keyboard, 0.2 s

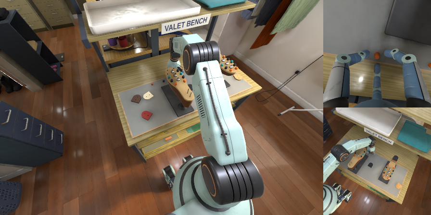R 83 626 691, -1 100 5, -99 -1 -11, 40, tips 0 -28 146, 24 14 147, -24 14 147. Base. Camera 661, 0 84 54, 100 0 0

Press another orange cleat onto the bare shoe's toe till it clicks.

> f6
